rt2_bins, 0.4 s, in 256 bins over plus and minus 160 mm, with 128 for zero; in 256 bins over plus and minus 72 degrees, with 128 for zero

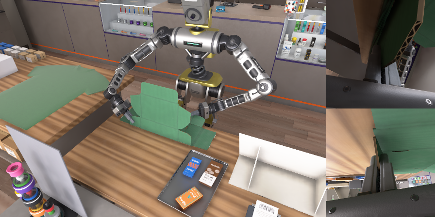R 519 -192 42, 5 72 -70, -99 -3 -11, 2. L 310 72 21, 65 -74 -18, 28 1 96, 3. Base. Camera 1355 516 892, -70 -42 -58, -48 87 -4

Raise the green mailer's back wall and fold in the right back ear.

0 123 130 129 113 86 155 255 128 128 129 128 128 128 255 128 128 128
